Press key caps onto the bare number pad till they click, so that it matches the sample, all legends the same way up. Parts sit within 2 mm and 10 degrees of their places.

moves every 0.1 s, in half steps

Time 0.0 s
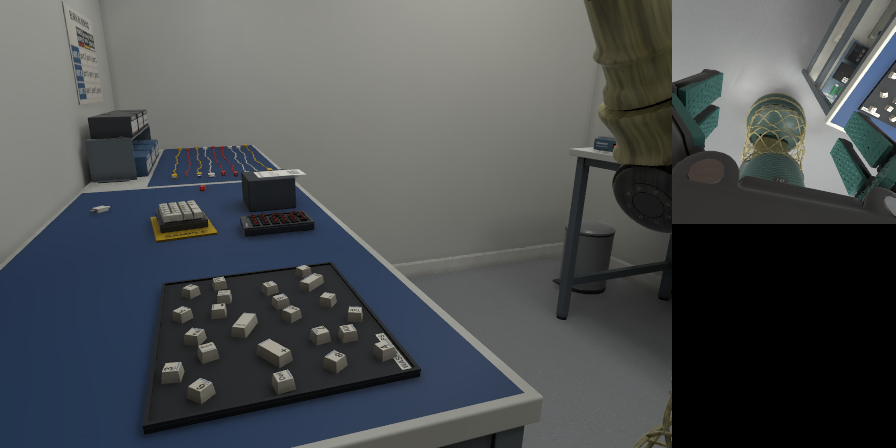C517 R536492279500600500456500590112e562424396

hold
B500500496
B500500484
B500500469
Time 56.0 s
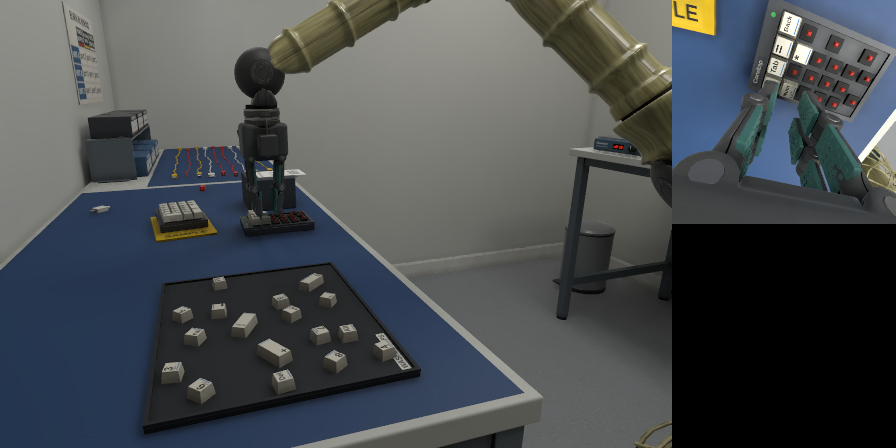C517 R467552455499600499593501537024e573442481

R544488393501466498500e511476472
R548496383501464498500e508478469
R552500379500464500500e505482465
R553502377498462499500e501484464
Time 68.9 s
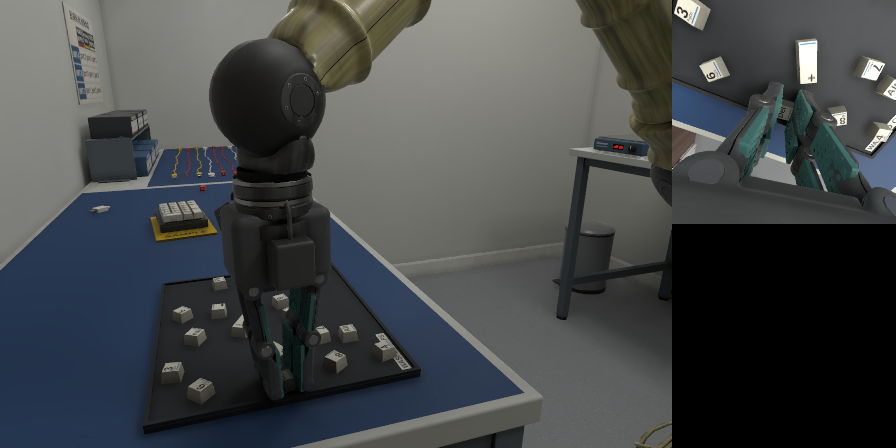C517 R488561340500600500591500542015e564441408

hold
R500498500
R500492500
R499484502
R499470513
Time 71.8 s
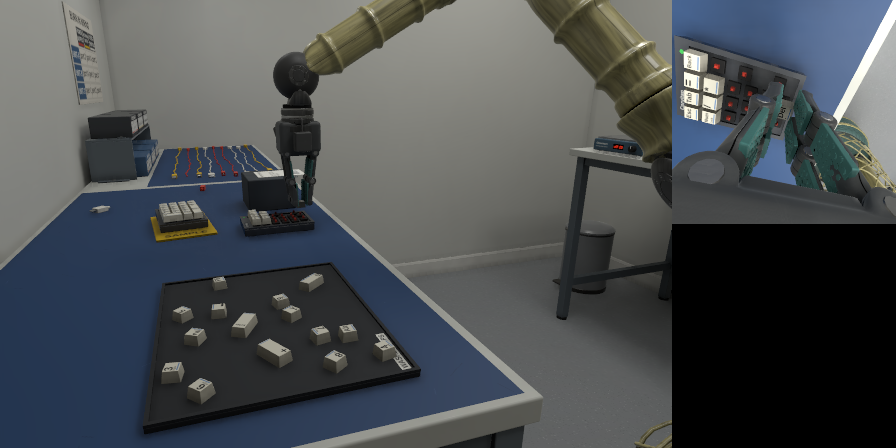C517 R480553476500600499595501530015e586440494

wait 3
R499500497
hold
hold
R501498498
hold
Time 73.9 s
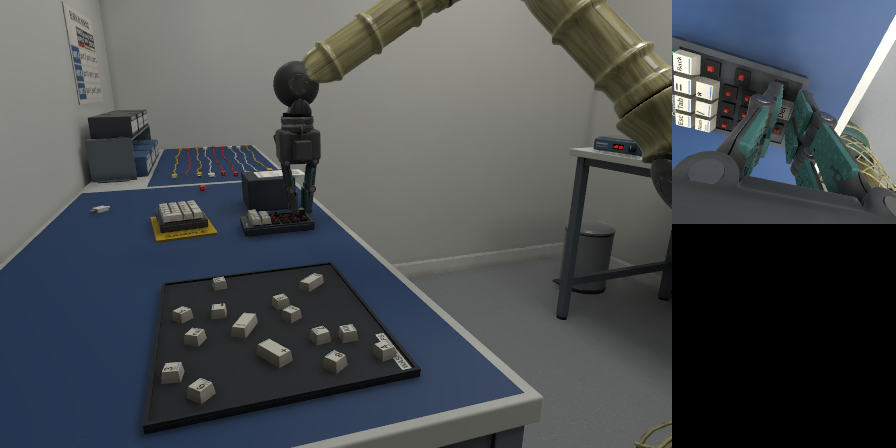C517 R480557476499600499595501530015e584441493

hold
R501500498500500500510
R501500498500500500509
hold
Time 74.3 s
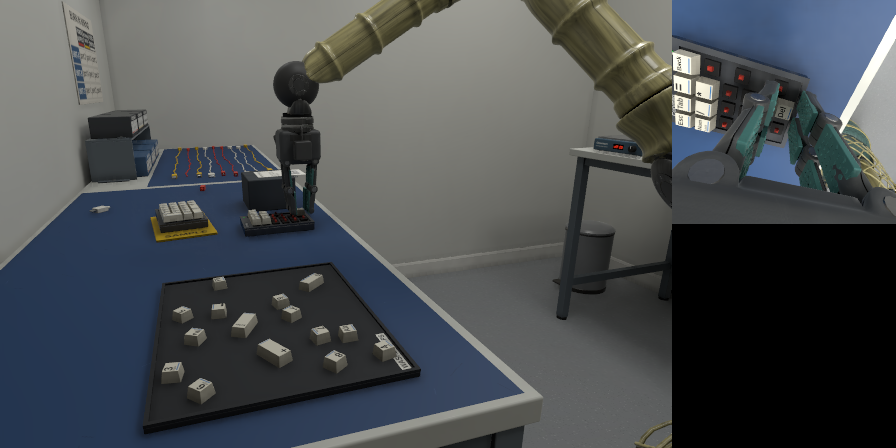C517 R480557476499600499595501530024e584441493

hold
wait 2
R501496498
R501492498
R501482492e505498504
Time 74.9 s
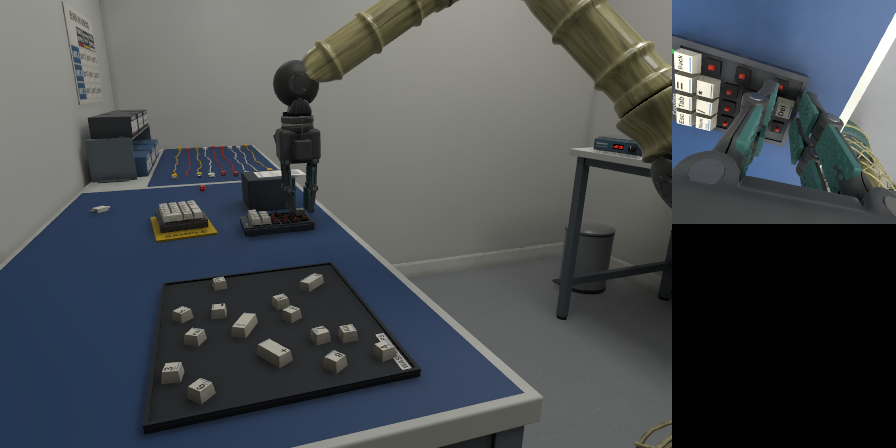C517 R480557476499600499595501530024e584440493

R499472480500498500500
R497470458500492500500
R495476425500488500500
R493484396500484500500e480488453
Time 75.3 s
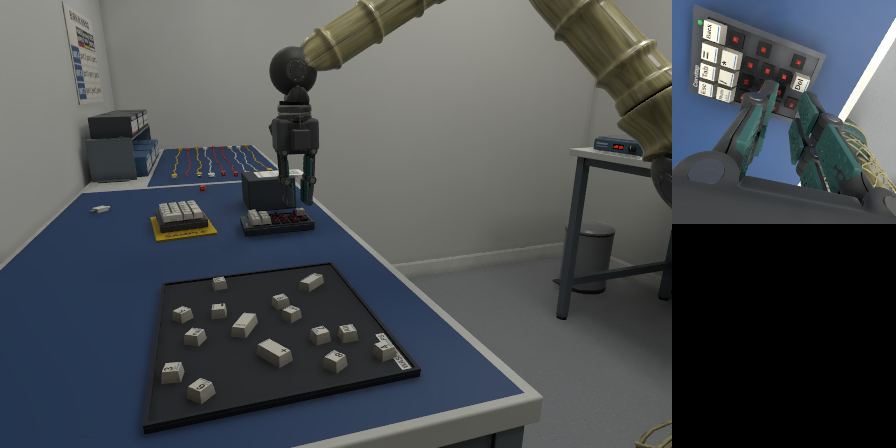C517 R480551469499600499594501534024e584438489

R493494381500482500500e472492450
R493500375500482500500e468496444
R492500372500480500500e466498439
R490498372500480500500e465500437
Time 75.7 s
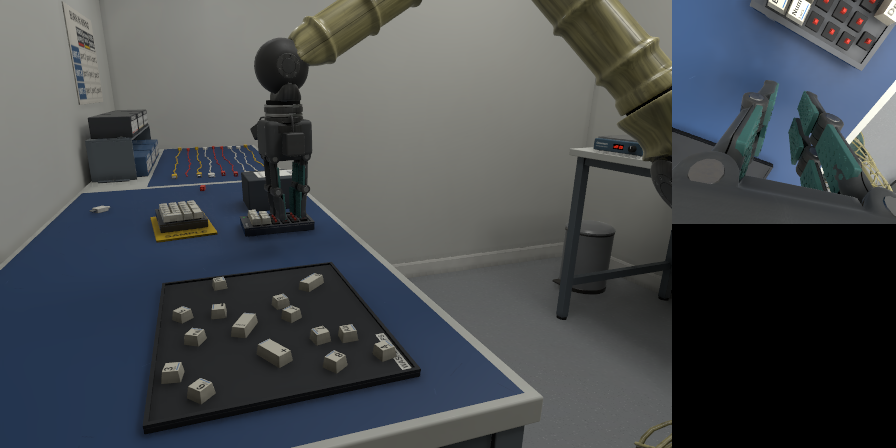C517 R478550443500600500589500546024e578437476

R491500370498480499500e463502436
R490502372498480499500e465504437
R492500372500480500500e465506435
R492498372499480502500e466508433
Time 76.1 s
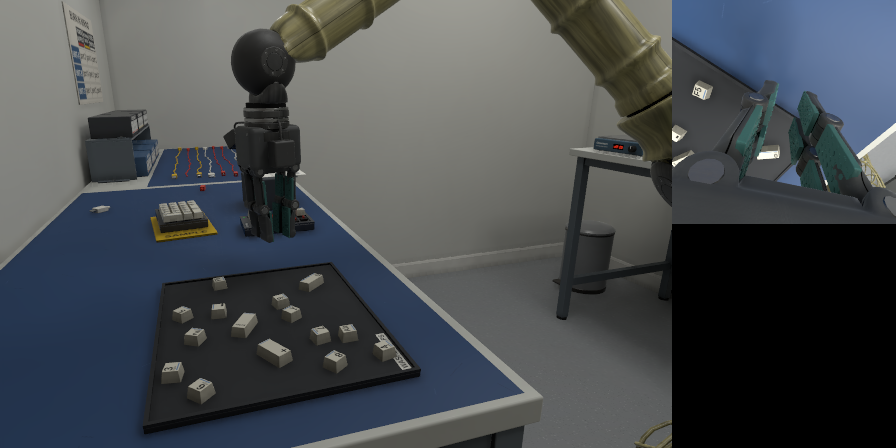C517 R475550411500600500579499561024e569437461

R492500372497480501500e467512431
R490500372498480499500e468516427
R490500372498482499500e466520427
R492502372499482502500e469522426
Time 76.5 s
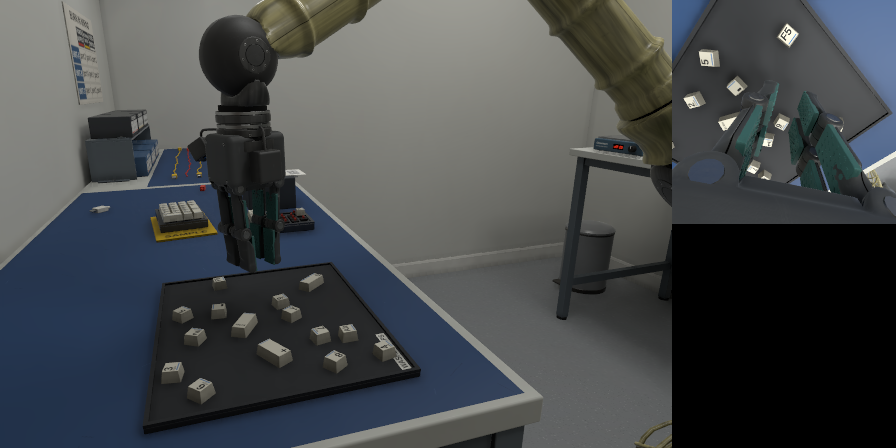C517 R473550382501600500569500572024e562441444

R494504373499480502500e470524424
R493508377497480501500e468528423
R491516380498482499500e468534423
R493522392500484500500e472536429
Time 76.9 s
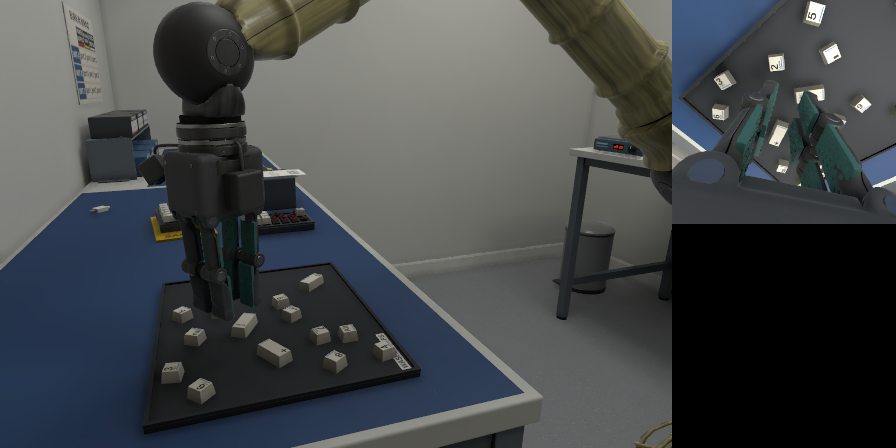C517 R471551358500600500559500581024e554447427

R493524407499486502500e477534439
R496520428499488502500
R497516452497492501500
R498512471497496501500
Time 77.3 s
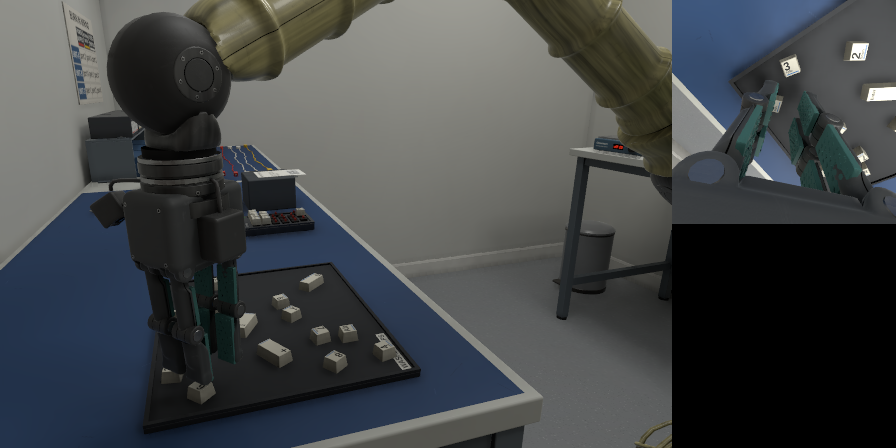C517 R470557338500600500551500586024e550453415

R499506487
R500502494500498500500
R501500498
hold
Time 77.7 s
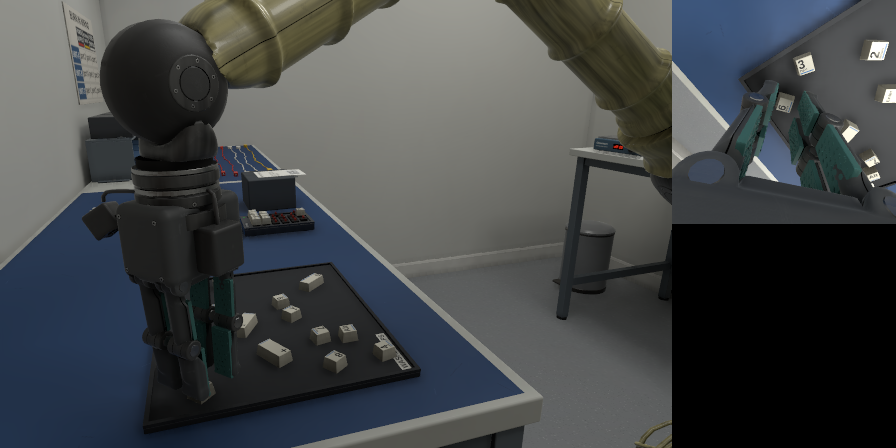C517 R470558336500600500549500587024e550454414

hold
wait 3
R499500504
hold
R500500500
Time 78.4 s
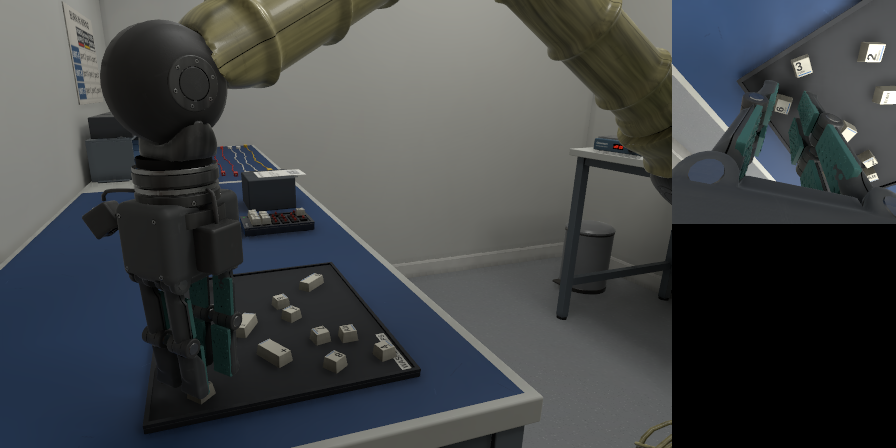C517 R469558337500600500549500587024e549454414

hold
hold
R501504498
R501512498
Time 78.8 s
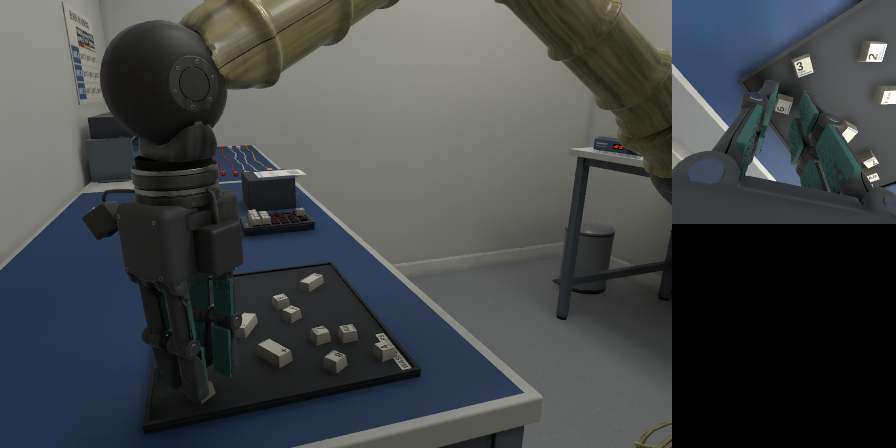C517 R469558337500600500549500587024e549455414

R501514498
R500512500
R500506500
hold
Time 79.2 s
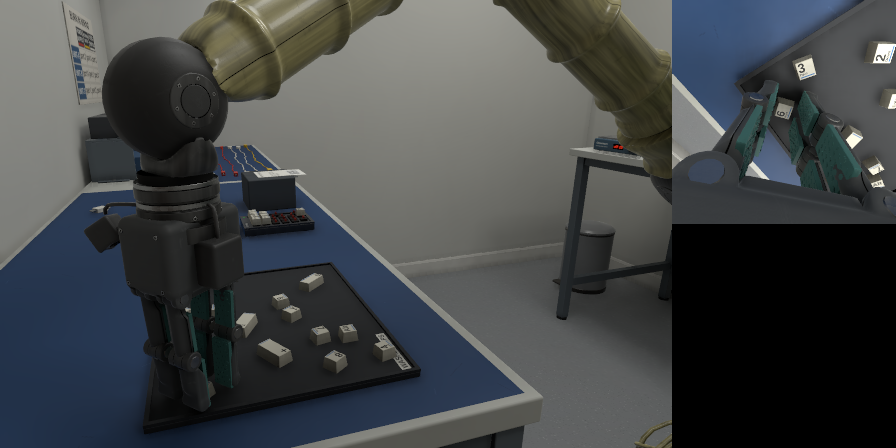C517 R469561336500600500549500587024e549455413

hold
R500500500500502500476
hold
hold
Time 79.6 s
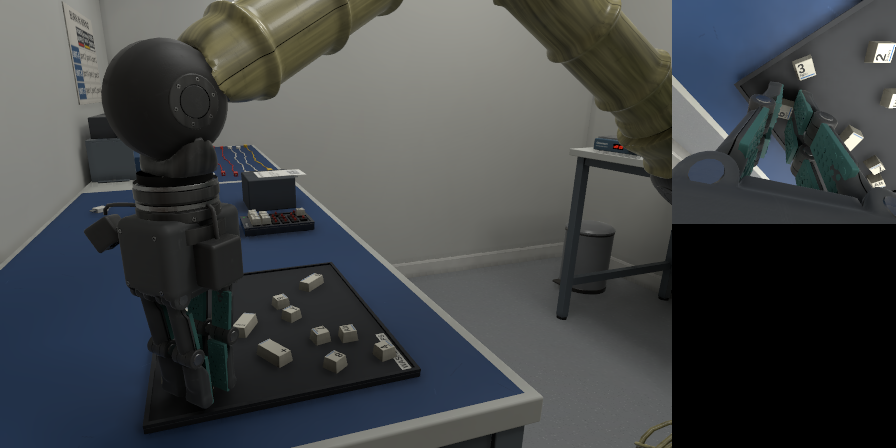C517 R469561336500600500550500587015e549455413

hold
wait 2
R500496500
R500490500
R502476507
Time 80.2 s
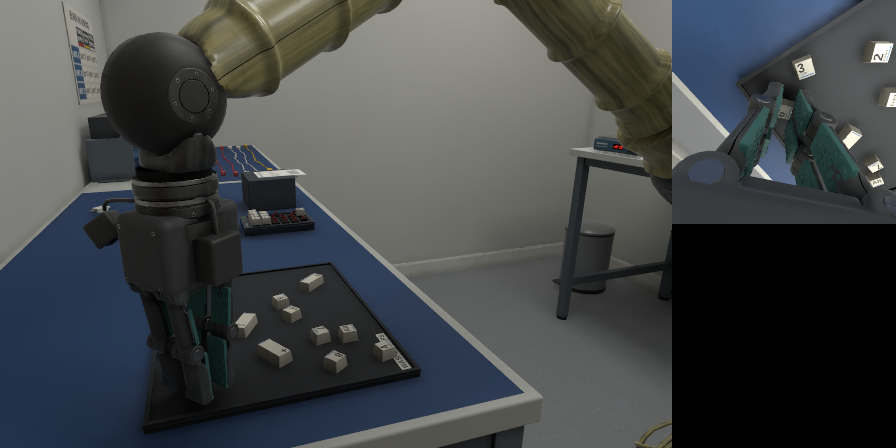C517 R469559337500600500550500587015e549455413

R501462520500502500500e510482523
R501454548500508500500e515474543
R500456582500514500500e523464561
R502468610500516500500e526462575
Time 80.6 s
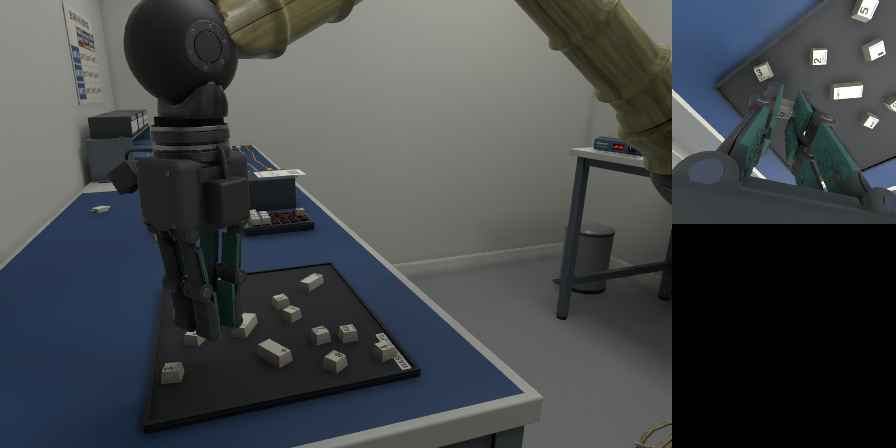C517 R469550350499600499556501583015e553449422

R501482629501520498500e527466584
R500494637501522498500e524472587
R499498639500522500500e527476586
R500498637500522500500e528480582
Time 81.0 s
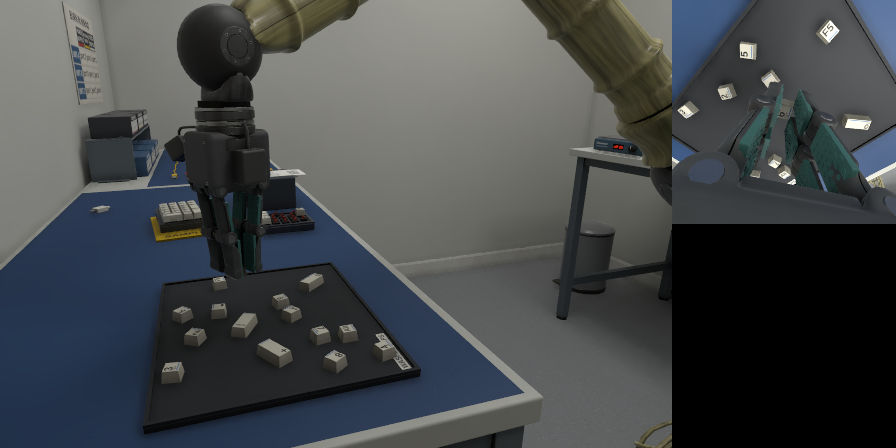C517 R470549380500600499569501572015e559442441

R502500638501522498500e528484577
R500500637503522499500e528486576
R501500640503522499500e530490576
R501498640502522501500e532492573
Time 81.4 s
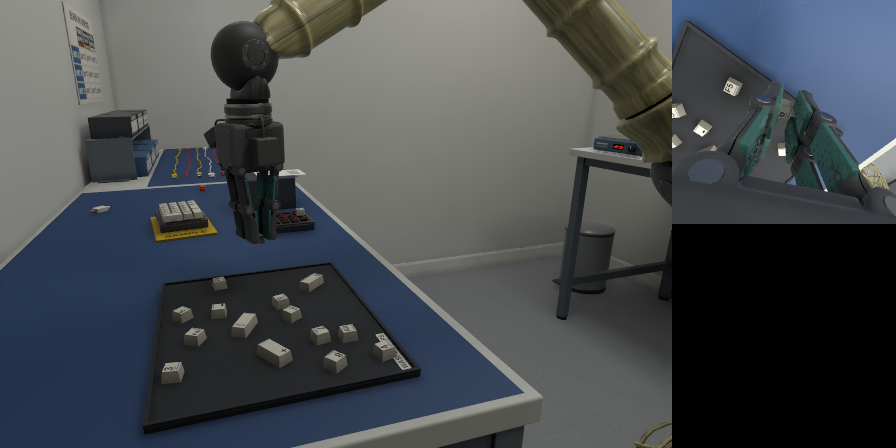C517 R470549411500600499580501560015e566439459

R501498640502522501500e531496570
R500498637503520499500e529500567
R500500636501520498500e526504564
R499504633500522500500e526506560
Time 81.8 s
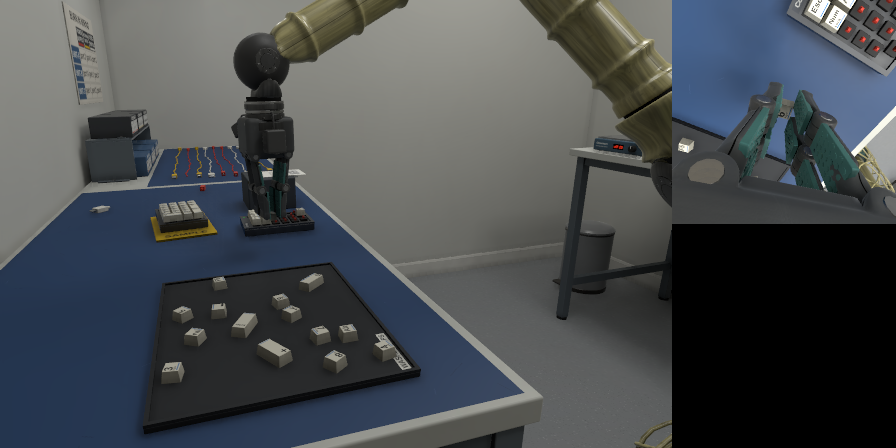C517 R471549442500600499589501546015e573439475

R498506630502520501500e523508556
R499508618502518501500e517510550
R500512599502516501500e514512540
R500512577503512499500e508512529
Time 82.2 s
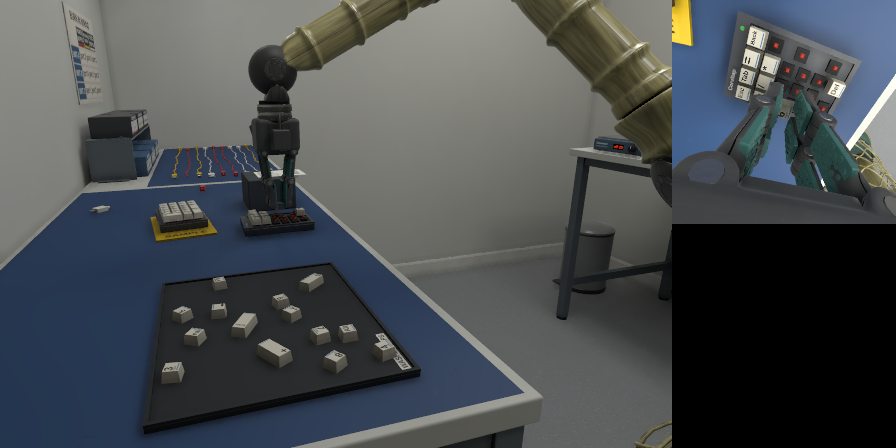C517 R471551467500600499594501533015e578442487

R500510554503508499500
R500506532502506501500
R500502515
R500500504
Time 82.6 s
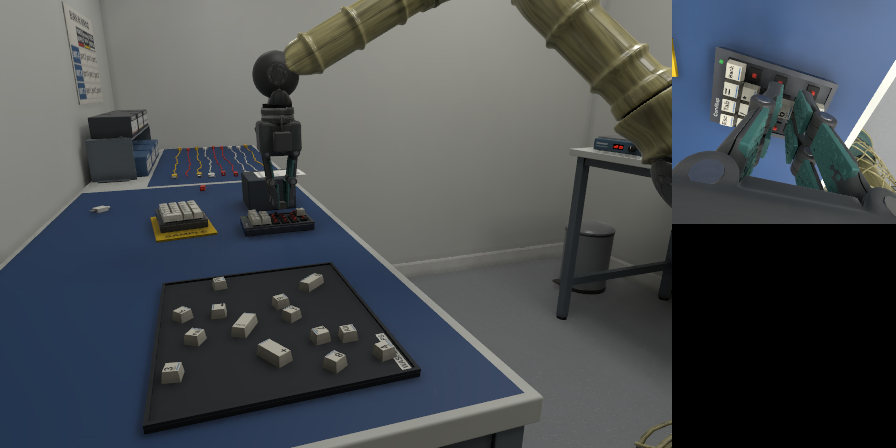C517 R471553473500600500595501530015e579443490

hold
hold
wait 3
R501498496
hold
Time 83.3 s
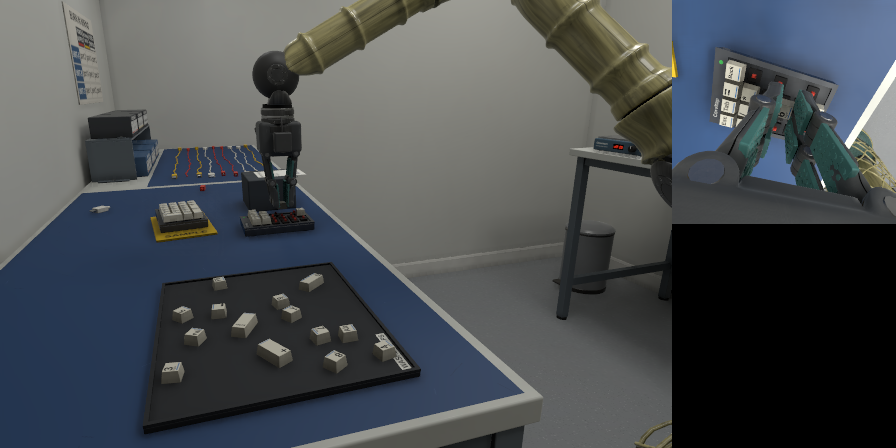C517 R471553473500600500595500530015e579443490

hold
hold
R500508500
R501514498498502499500
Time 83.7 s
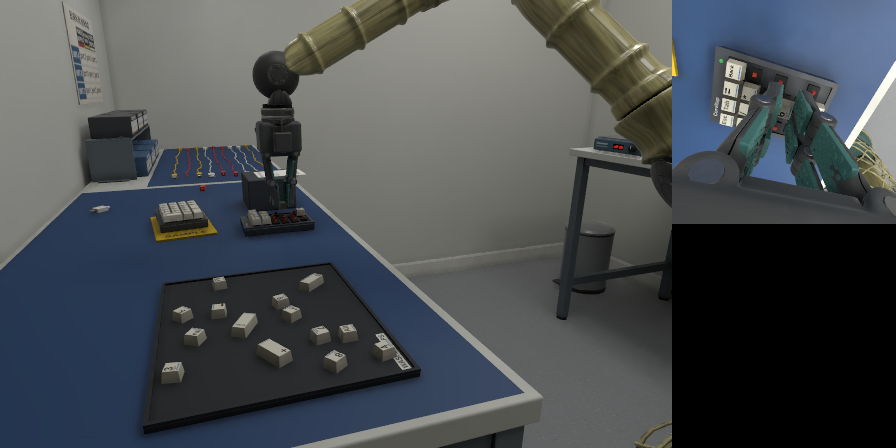C517 R471553473500600500595501530015e578443490

R499516497
R500516500500500500500
R500518500
R501520498
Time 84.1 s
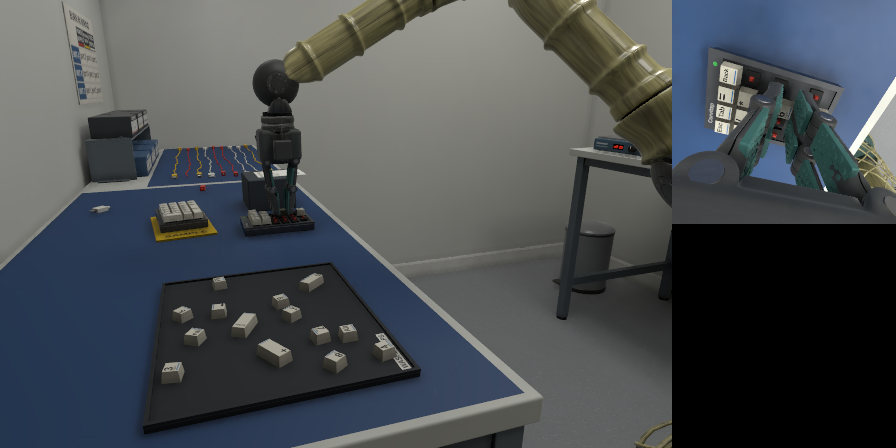C517 R471557473500600499596500530015e577444490

hold
hold
R501506498
R501500498
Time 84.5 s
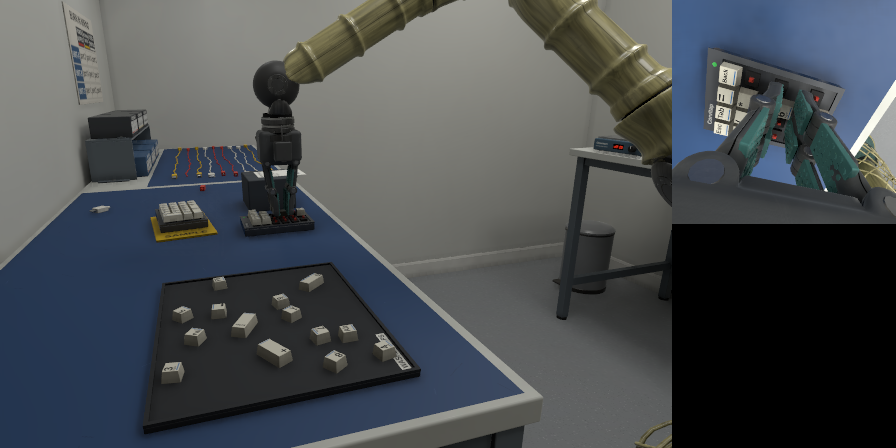C517 R471557473500600499596501530015e577444490

R501498498e502504507
hold
hold
R501498496500500500510
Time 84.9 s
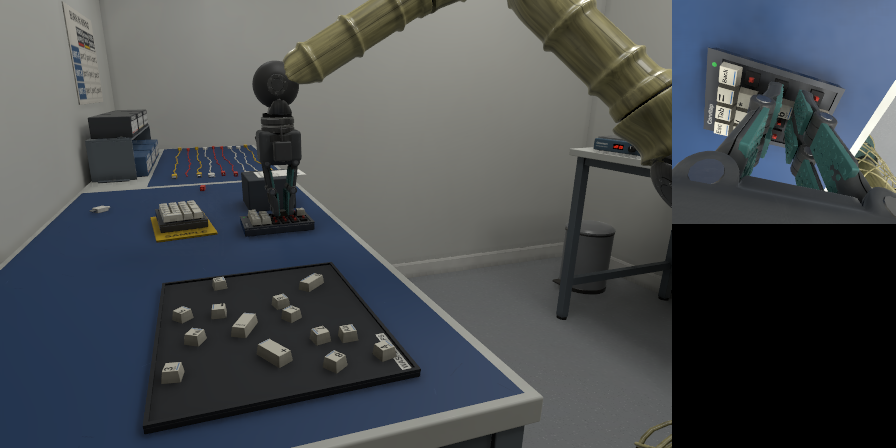C517 R471557473500600499596500530015e577445490

R501498496500500500509
R501498498
R501498503
hold
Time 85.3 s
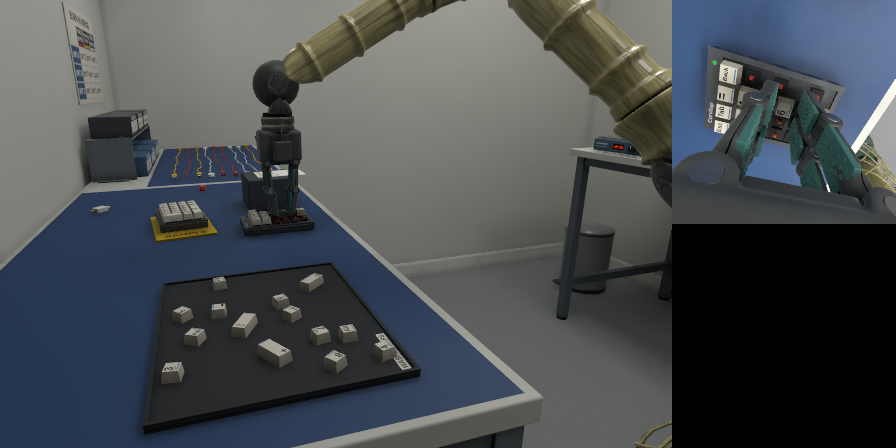C517 R471557473500600499596500530024e577445490

hold
hold
R501496498
R500490496
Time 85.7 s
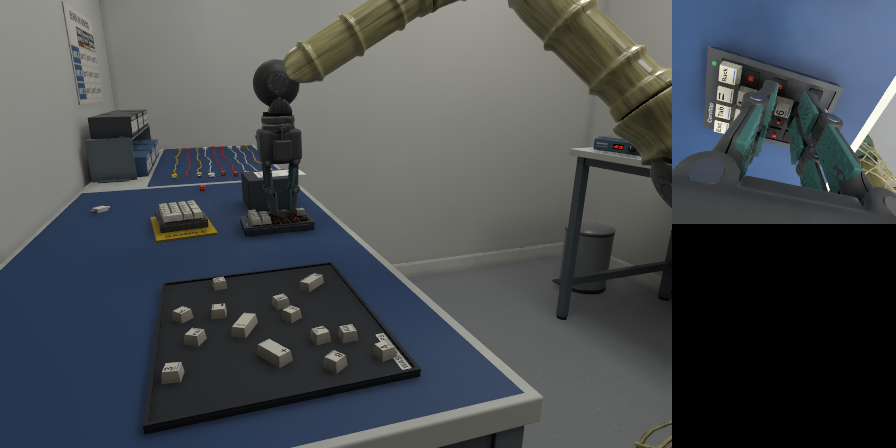C517 R471556473500600499596500530024e577444491

R498478484
R498468467
R497472437500502500500
R493482407500504500500e485484451
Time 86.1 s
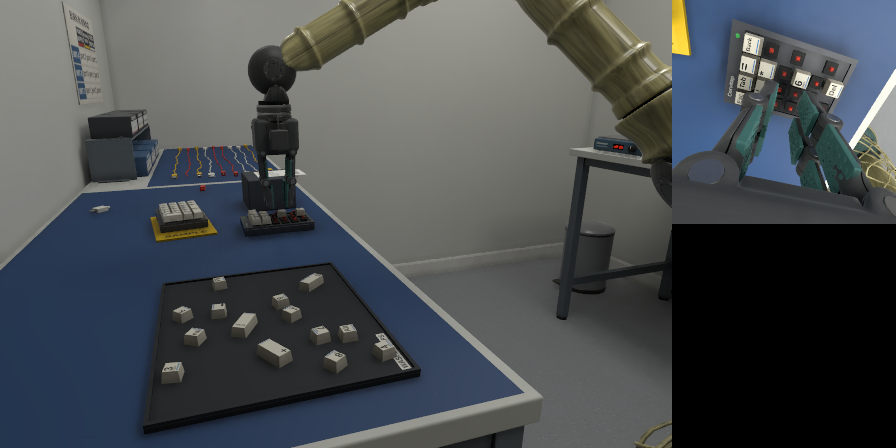C517 R470551463500600499596501529024e577441485

R491492385500506500500e477486439
R491498374500506500500e473486427
R493500370500504500500e471490420
R492498368500504500500e472494418
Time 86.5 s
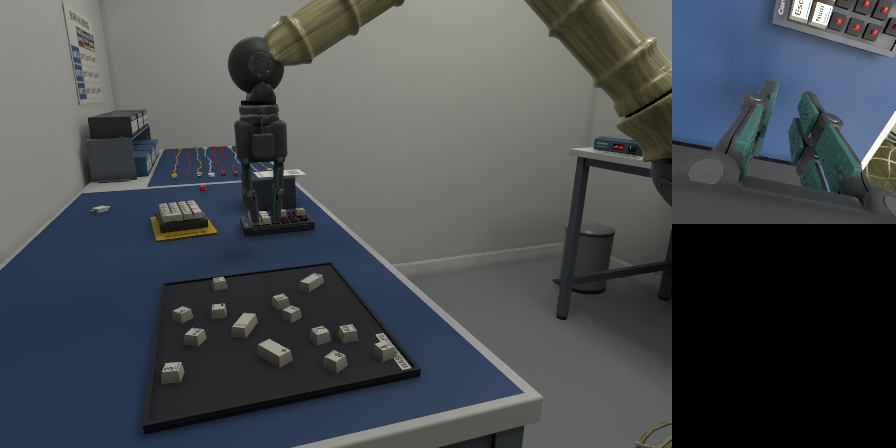C517 R468550435500600500597500525024e571438470

R491498365500506500500e473496416
R491500365498506499500e473500416
R490500367497506501500e475504417
R491500370e477506416
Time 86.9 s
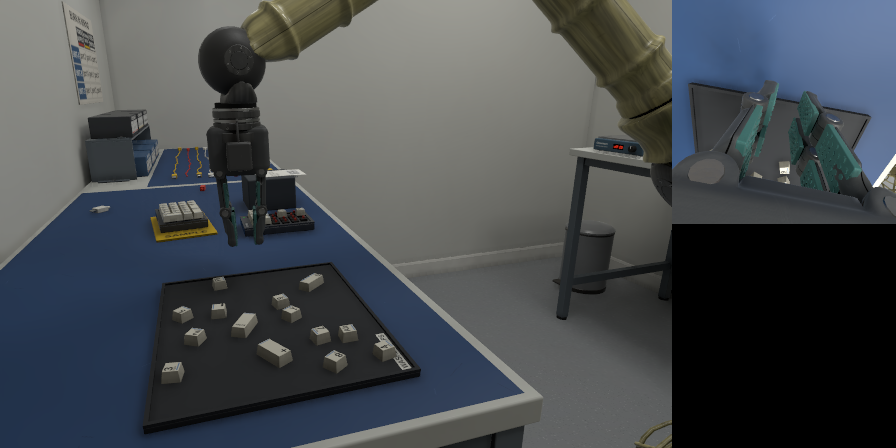C517 R466550409500600500598500521024e565438450

R491500370499504502500e478510414
R490500367500506500500e479514412
R490502367498506499500e479518412
R491506370497506501500e481522413
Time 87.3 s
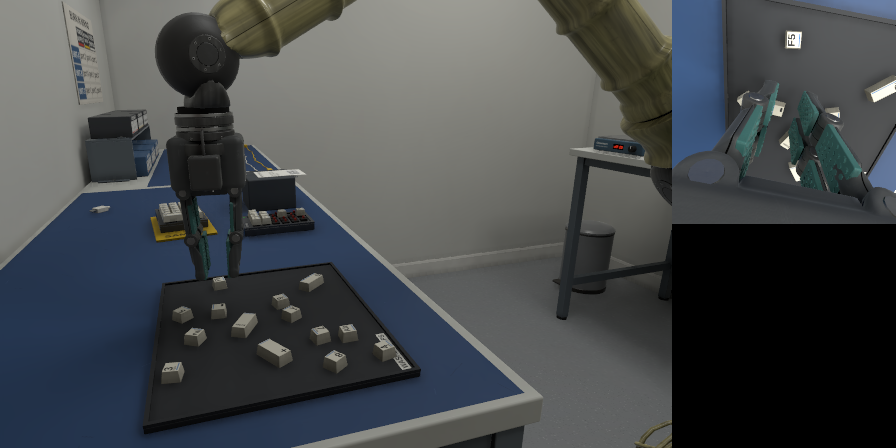C517 R463551376501600500599500516024e560441430

R493512375499504502500e480528415
R493516381500504500500e480532419
R493522396500504500500e481534428
R495524414499504502500e485532440
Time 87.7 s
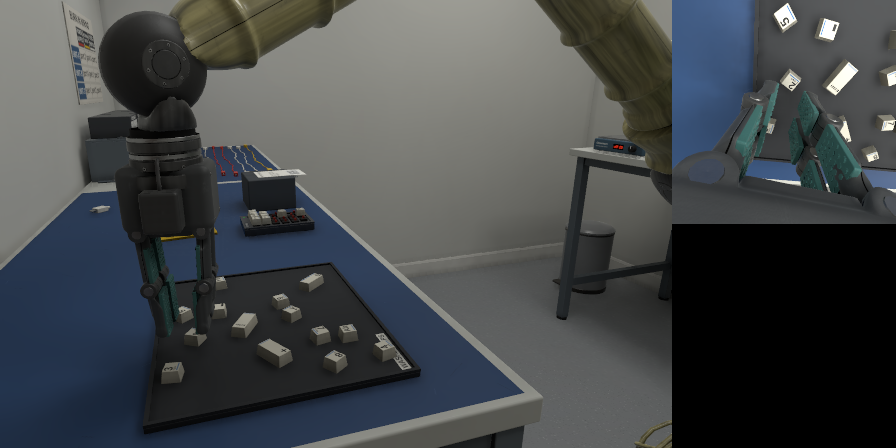C517 R462554354501600500599499513024e555448412

R496520438
R497512458497502501500
R498508478
R499504491
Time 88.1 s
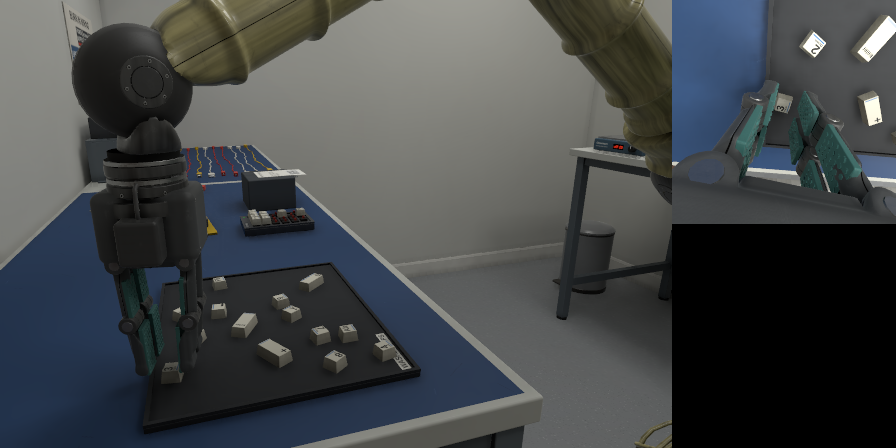C517 R461558343500600499599500512024e553453405

R499500497
hold
hold
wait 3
R500500504
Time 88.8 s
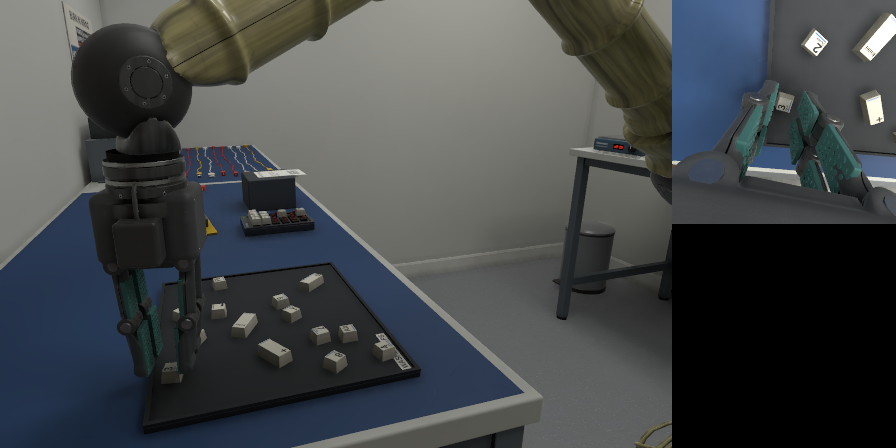C517 R461558343500600499599500512024e553453404

hold
hold
R501500498
hold
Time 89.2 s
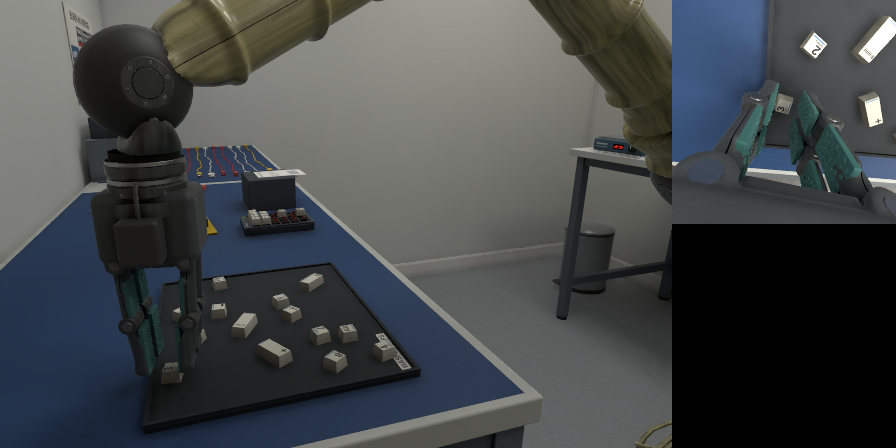C517 R461558344500600499599500512024e553453405

R501502498
R501508498
R501512498
R500514500
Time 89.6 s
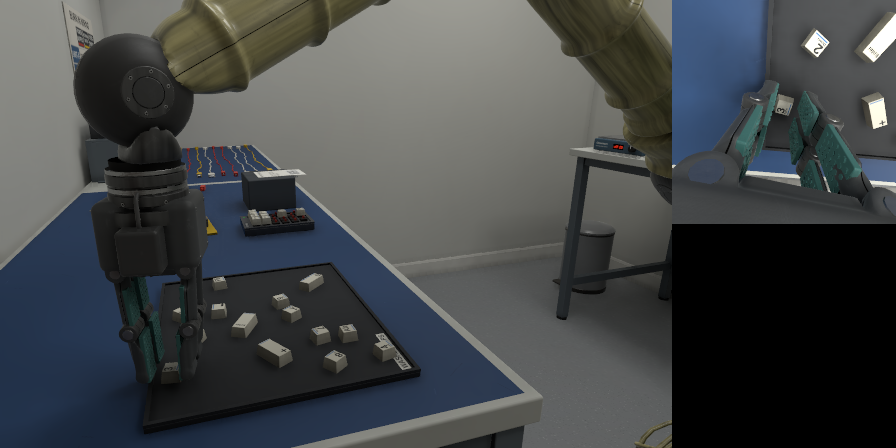C517 R461559343500600499599500512024e553453404

R500510500
hold
hold
hold
R500498500500500500476
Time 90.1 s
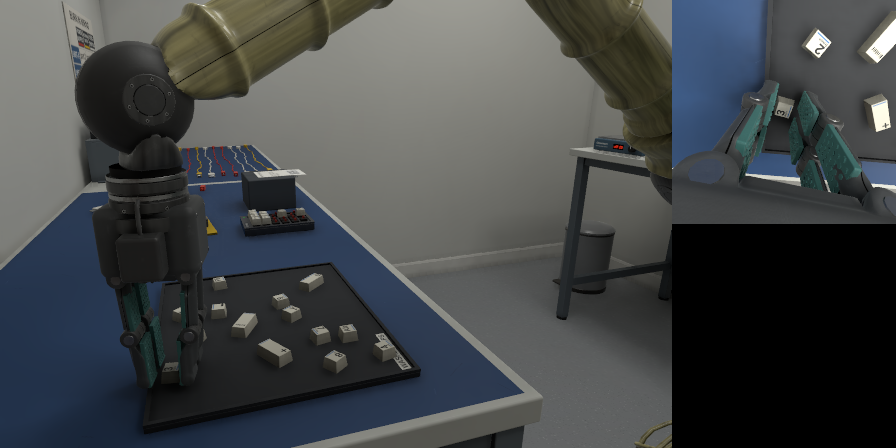C517 R461561343500600499599500512024e552454404

hold
R500500500
hold
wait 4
R500496500
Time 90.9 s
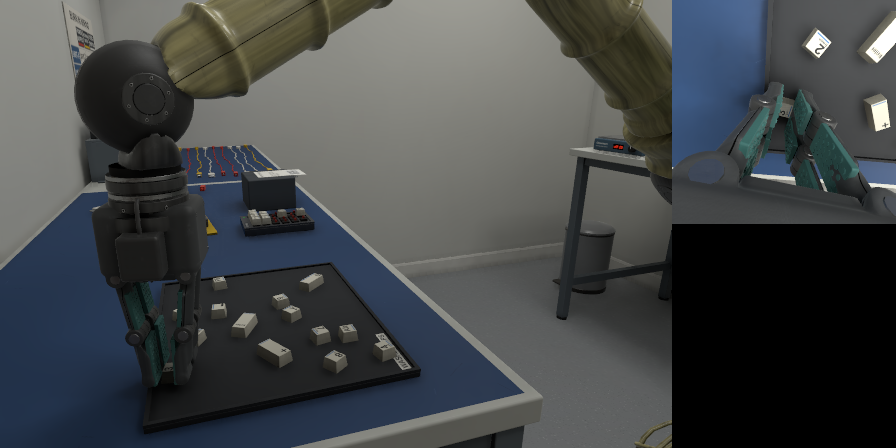C517 R461560343500600499599500512014e552454404

R500490500
R502478507
R503462520
R506454545500498500500
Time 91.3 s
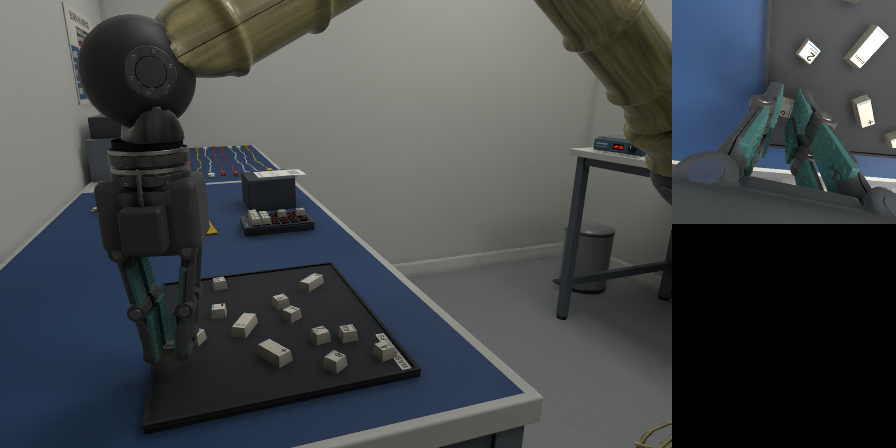C517 R461556345500600499599500512014e554451406

R509456576501496498500e519462561
R510468605501496498500e520462581
R511484625500496500500e521464590
R515494632500494500500e522468592
